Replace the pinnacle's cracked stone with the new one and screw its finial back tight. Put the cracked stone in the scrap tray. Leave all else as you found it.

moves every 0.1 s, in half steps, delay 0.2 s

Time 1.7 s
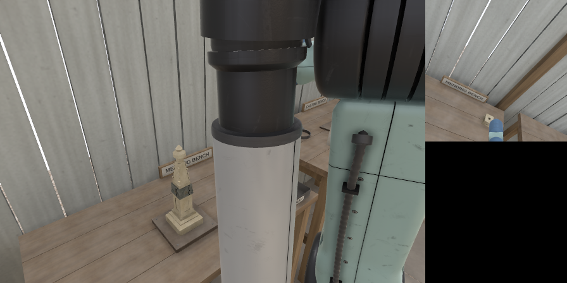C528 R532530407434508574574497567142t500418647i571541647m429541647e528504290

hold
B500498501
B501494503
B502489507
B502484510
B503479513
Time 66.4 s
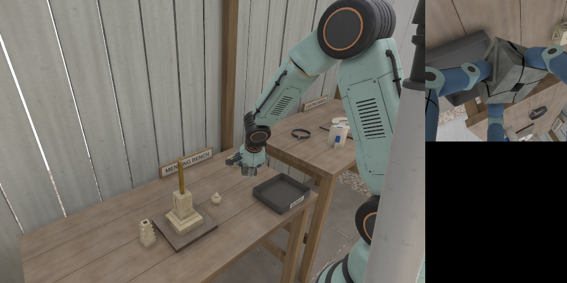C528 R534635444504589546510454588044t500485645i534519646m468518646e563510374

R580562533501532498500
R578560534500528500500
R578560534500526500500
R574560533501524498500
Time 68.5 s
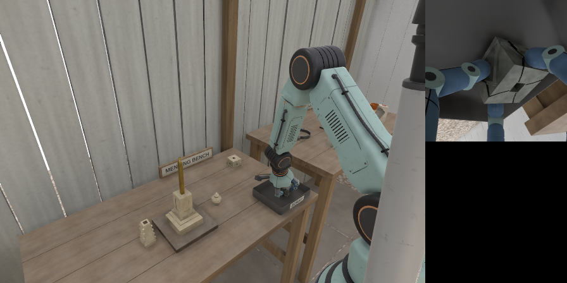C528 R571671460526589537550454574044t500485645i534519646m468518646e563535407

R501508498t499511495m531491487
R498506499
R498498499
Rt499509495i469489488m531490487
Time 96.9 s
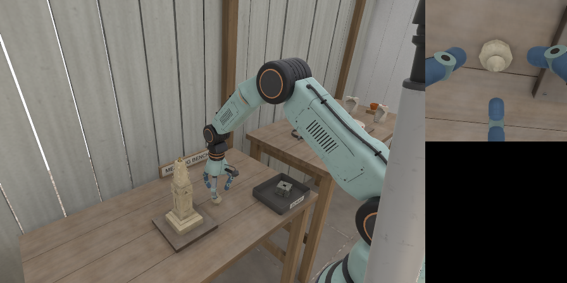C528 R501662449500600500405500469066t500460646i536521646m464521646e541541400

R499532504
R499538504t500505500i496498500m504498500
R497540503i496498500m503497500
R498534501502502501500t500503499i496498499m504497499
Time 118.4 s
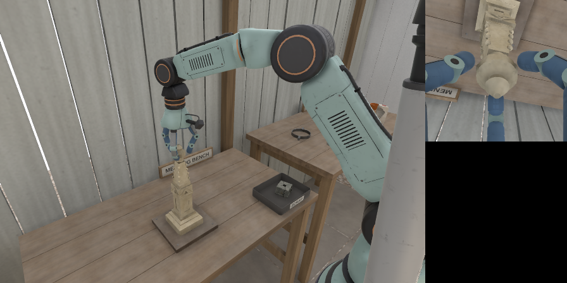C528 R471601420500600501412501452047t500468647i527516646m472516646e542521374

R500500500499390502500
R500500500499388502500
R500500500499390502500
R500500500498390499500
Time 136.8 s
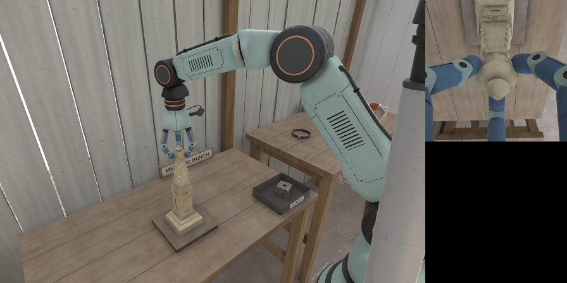C528 R471602421500600500502500400033t500476646i522512646m479513646e541521374

R500500500500610500500t500525486
R500498500501610498500
R498498499501612498500
R498500499502612499500
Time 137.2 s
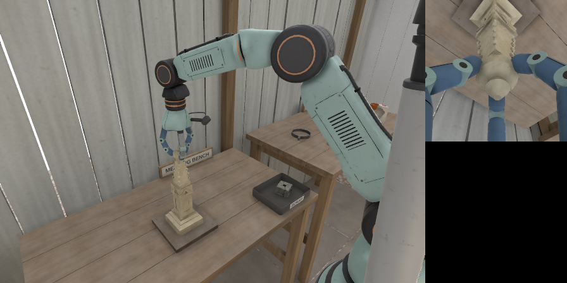C528 R471602420500600500428500431033t500476646i522512646m479513646e542521374

R499498502502610499500
R499498502501610498500
R499500502500610500500
R499500502502612501500i467485479m530481480
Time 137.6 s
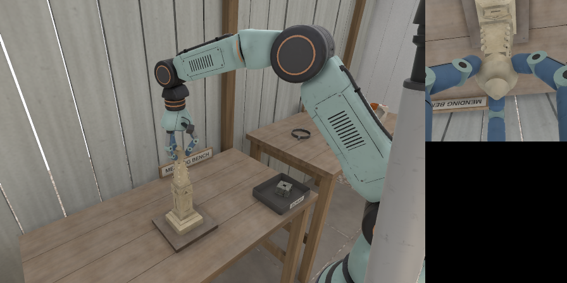C528 R471602420501600500400500507033t500476646i522511646m479513646e541521374

R499498502502610499500
R499498502501608498500
R499500502501612498500
R499498502501612498500
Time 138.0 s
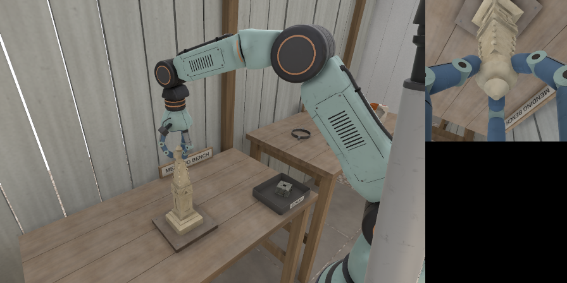C528 R471602420500600501438500579033t500476646i522511646m479513646e542521374

R499498502501610498500
R499500502502610501500
R499498502502612501500i466487479m529479480
R499498502501610498500
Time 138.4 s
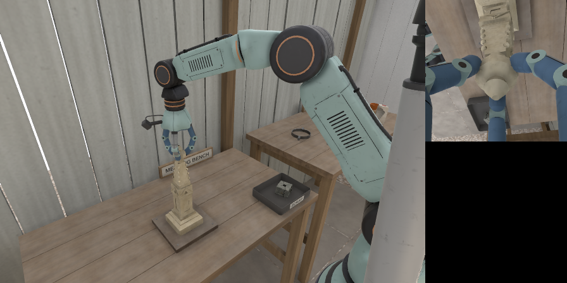C528 R471602420501600500517500599033t500476646i523510646m480514646e541521374

R499500504501612498500i464491479m526475480
R499500502500496500500i462493479m524473480
Ri461496479m522470480
hold
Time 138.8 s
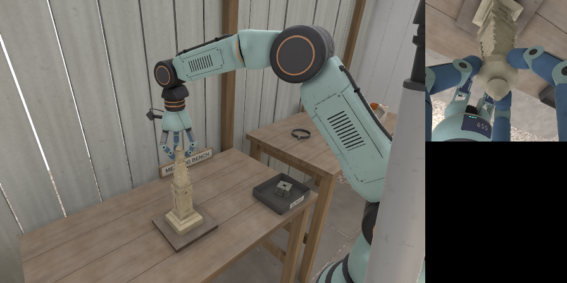C528 R470602420500600500577500564033t500476646i524505645m483519646e541521374

Ri466493480m528473479
R505500497
R502500501
hold
hold
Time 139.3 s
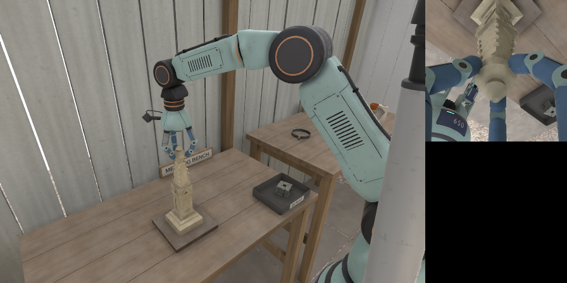C528 R470602420500600500562500578032t500476646i521509645m478515646e541521374

R502500499t500525487i466494480m528472478
hold
R500500500
hold
Ri466495481m528471478
hold
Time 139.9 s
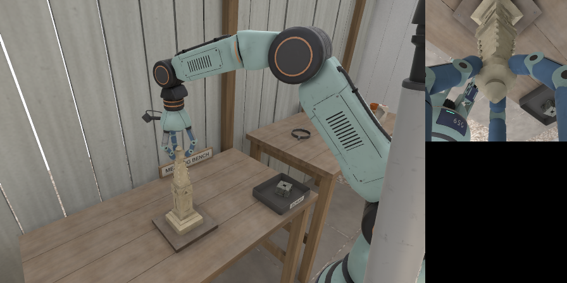C528 R470602420501600500562500579032t500477646i520510645m477515646e541522375

R502500499t500515493i479493490m521484489
R505500497t500503499i496499499m504496499
R505500497t500498500i501501500m499501500
R505500497t500497500i502502500m496501500
R504496499500502500500t500493500i506506500m493503500
R502484499501502502500t500479500i517513500m483508500
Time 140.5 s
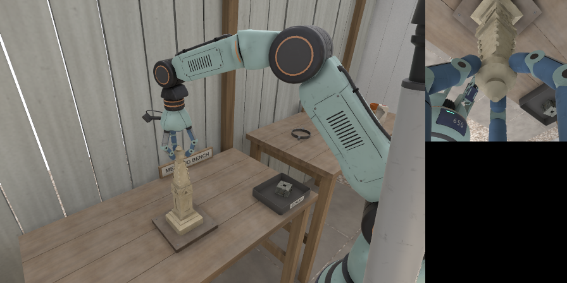C528 R470602420501600500562500579036t500475646i522510646m477516647e541521374

R502468499503500505500t500483500i518514499m487506500
R502454499506500510500t500489500i511508500
R505440495509500513500i503502500
R516428488512500518500
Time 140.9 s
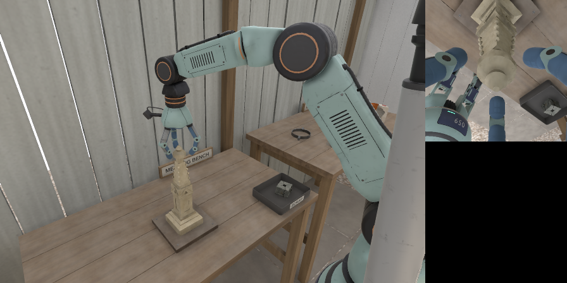C528 R471598420499600501562500578068t500457646i536521646m464522647e543519373

R531426479513500520500
R551440466513500520500
R562458455513500520500
R567474452512500516500
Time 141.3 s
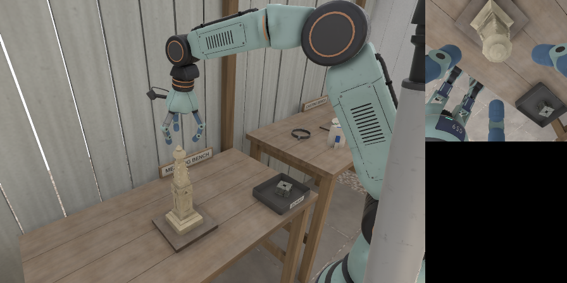C528 R474584418486599509562501578074t500455646i540523646m461523647e555510365

R562484457509500511500
R546488469504500507500
R526492482501500502500
R510496492
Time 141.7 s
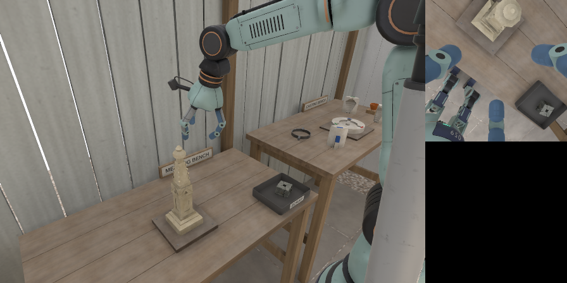C528 R488577408473595518562502578074t500455646i539523646m461523647e576501352

hold
hold
hold
hold
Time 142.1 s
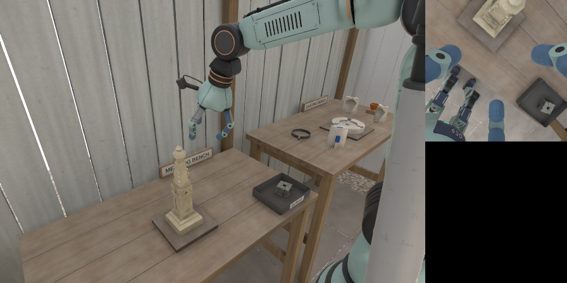C528 R491576406472594519562503578074t500455646i539523646m461523647e581501349

hold
hold
hold
hold
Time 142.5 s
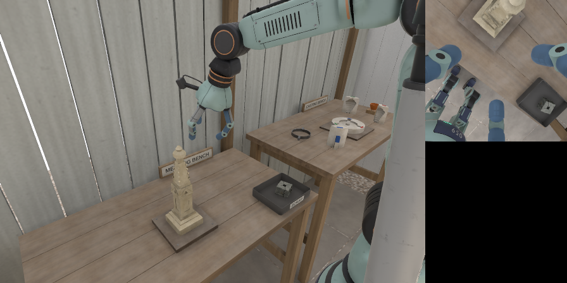C528 R491576406472594519562503578074t500455646i539523646m461523647e581501349

hold
hold
hold
hold
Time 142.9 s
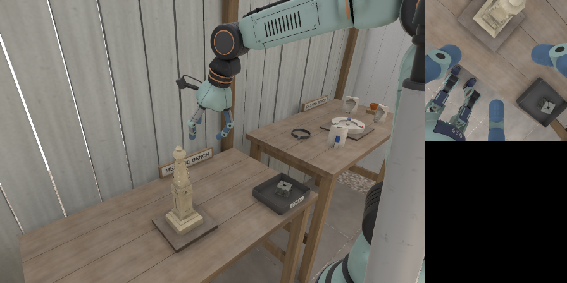C528 R491576406472594519562503578074t500455646i539523646m461523647e581501349

done
